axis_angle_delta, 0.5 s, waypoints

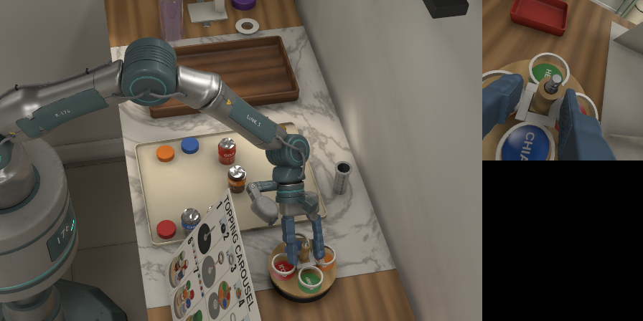R 731 8 81, 25 -64 -72, -88 -47 10, 47. Base. Camera 806 -996 1589, -13 63 -76, 97 23 3

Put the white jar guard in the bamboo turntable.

position: 0.0 0.1 0.1; rotation: 0.77 0.20 -0.61 0.3; gripper: 6.2
base: 0.0 0.0 0.0
